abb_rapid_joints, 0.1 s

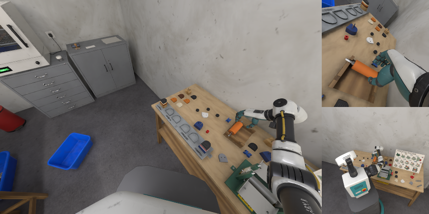R joints 35 36 67 62 -86 -59, 534 -428 99, 0 0 -100, 66 75 0, 50, tips 15 14 124, 21 79 125, 4 80 126, -13 80 121, -27 82 109. Torso joints 388. Base. Camera 76 10 687, 64 13 -76, 19 -98 -1
MoveAbsJ [35.4,35.5,67.0,61.6,-86.2,-58.8], vmax, fine, tool0;
g_MoveTo 50.4;
Set_thumb [14.7,14.0,124.2];
Set_index [21.2,79.1,125.4];
Set_middle [4.2,79.6,125.7];
Set_ring [-12.6,79.7,121.3];
Set_little [-27.3,82.3,109.4];
Set_torso [388.0];
Set_base [0.0,0.0,0.0];

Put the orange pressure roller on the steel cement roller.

MoveAbsJ [35.2,35.1,66.3,61.3,-85.5,-59.4], vmax, fine, tool0;
g_MoveTo 50.7;
Set_thumb [14.7,13.9,124.2];
Set_index [21.5,79.7,125.4];
Set_middle [4.3,79.6,125.6];
Set_ring [-12.6,79.9,121.3];
Set_little [-26.9,81.7,109.3];
Set_base [0.1,0.0,0.0];
